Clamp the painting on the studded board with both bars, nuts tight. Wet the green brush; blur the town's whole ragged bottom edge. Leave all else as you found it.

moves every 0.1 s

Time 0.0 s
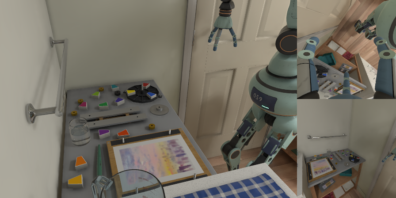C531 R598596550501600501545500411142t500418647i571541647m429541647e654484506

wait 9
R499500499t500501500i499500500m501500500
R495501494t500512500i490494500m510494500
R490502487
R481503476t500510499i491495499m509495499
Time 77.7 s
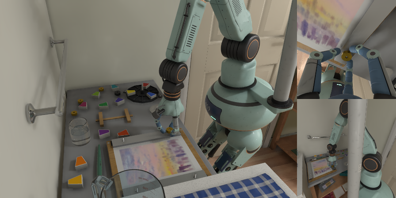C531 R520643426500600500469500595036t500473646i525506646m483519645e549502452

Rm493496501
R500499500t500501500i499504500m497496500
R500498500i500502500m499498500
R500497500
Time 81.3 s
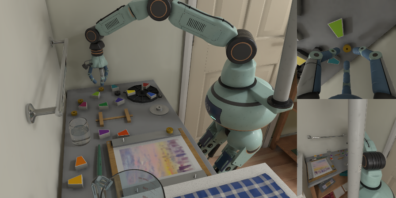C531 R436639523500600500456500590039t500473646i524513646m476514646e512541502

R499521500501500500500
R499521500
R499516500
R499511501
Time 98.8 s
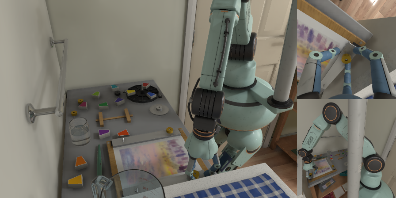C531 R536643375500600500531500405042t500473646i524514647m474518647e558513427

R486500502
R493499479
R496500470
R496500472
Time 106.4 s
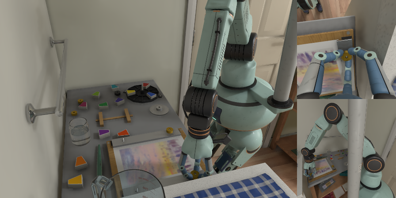C531 R535643371503600491464492407019t500483645i516503645m487514645e557513428

R499498499500518498500t502528481
R499498500500508499500t502529481i456502469
Rt502528482m522459468
R499498499t502528482
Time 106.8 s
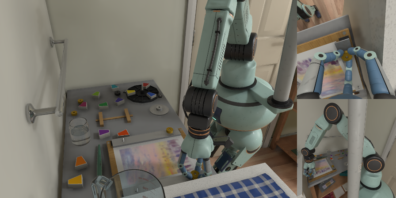C531 R535643371503600491447493415019t500484645i517502645m489515644e557513428

Rt502522488i461496474m524467473
Rt501508497i486501495m507487495
R499498499500498500500t500499500i501501500m499500500
R499499500499483502500t500497499i502503500m497501500
R500499500498466503500t500496499i503504499m495502500
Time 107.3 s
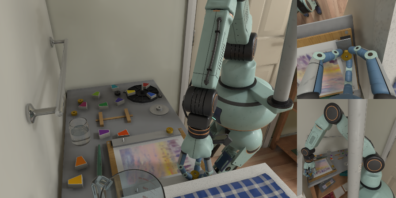C531 R535643371502599490463492407025t500480645i520503646m487516645e557513428

R500499500499459504500t500493500i506508500m491501501
R500500500499456504500t500493501i505509501m491498501
R500501500499456504500t500496501i502507501
R500501500499457505500t500499501i500504501m497498501
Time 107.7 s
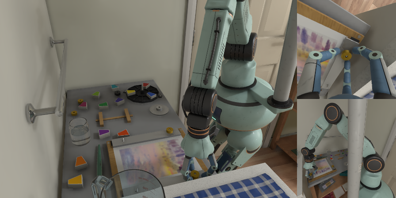C531 R535643371503599490520490403037t500473646i524511646m478515646e556513428

R500500500498456505500m499499501
R500500500498456504500m499499501
R500500500499456504500i500501500
R500500500499459504500
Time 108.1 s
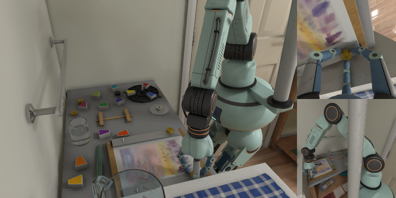C531 R535643371503600491581492442039t500472647i524513647m477514647e556513428

R500500500499474503500
hold
hold
hold
Rt500505500i496498500m505498500
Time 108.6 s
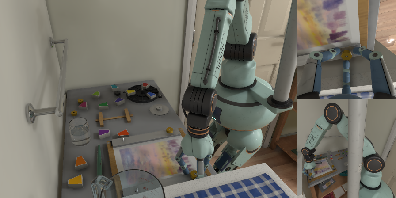C531 R535643371503599490589493455037t500473646i524513647m477513647e556513428

hold
Rt500505500i496498500m505497500
Rt500505500i496498500m505497500
R500500500500501500500t500504500i496498500m505497500
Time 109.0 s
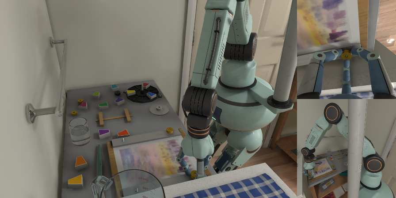C531 R535643371503599490589493455025t500480647i519511647m483510647e556513428

R500500500500505500500t500499500i496497500m501500499
R501500500501520498500t500499500i495497500
R500500500502536496500t500513494i485492492m517490491
R500500500502545495500t500524488i475487483m528482481
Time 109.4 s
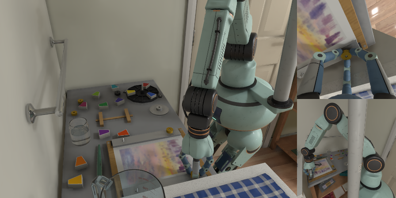C531 R535643371503600491566491425022t500480646i517507647m486511646e557513428

R500500500501545495500t500526486i472487480m529480479
R501500501500528497500t500528484i467488477m529476476
R501499500500510499500t500524486i468492479m525474478
Rt500526484i464492475m526470474
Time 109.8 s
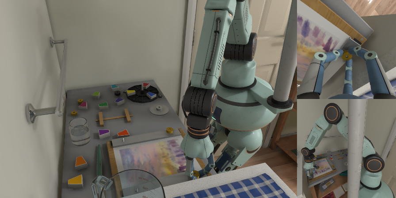C531 R535643371503600491536490407020t500483645i518503645m490514646e556513428

Rt500529482i461491472m529468470
R501499500500502500500t500530480i459491469m530467467
R501499500500514499500i459491470m529466467
R501499499500524497500i459492470m529465467
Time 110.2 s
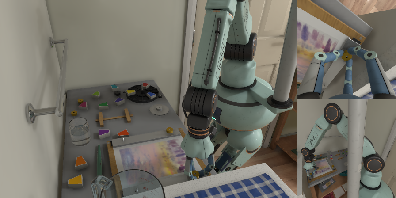C531 R535643371502600491523490403019t500483645i517501645m490515645e557513428

R500498499500518498500
R501498499500507499500t501530481i459496471m526462467
R501498499t501529481i458498471m525461467
Rt501530481i457499471m524460467
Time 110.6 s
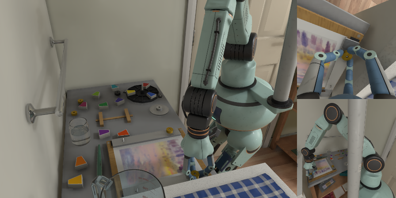C531 R535643371503600491513490401019t500483645i518500645m492516645e556513428

R501498499500502500500t501530481i457500471m524459467
R501498499500508499500t501530481i457501471m523458466
R501498499500513498500t502530481i456502471m523457466
R501498499499510499500t502530481i456503472m522456466
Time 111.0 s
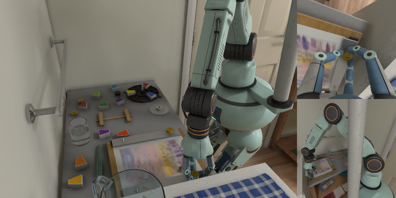C531 R535643372503600491502491400019t500484645i518499645m494517645e556513428

R501498499499505500500t502529481i456505472
R501498498t502529481i455506471
Rt502529481
Rt502523487i461499475m523462470
Rt501508496i486498494m511485492
Rt500499500i501500500m499501500
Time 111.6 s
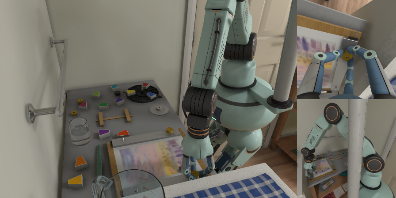C531 R535643371502600491500491400021t500482645i519498645m494518645e556513428

Rt500497500i502502500m497502500
Rt500496500i503504500m495502500
Rt500494500i505507501m488500501
Rt500493501i503512502m488496502
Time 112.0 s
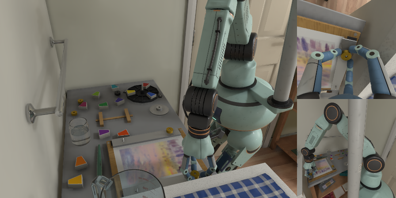C531 R535643371502599490500490400032t500476646i524504645m486519645e557513428

Rt500497501i500510502m491495502
Rm495496501
R500499500t500501500
Ri499501500m498499500
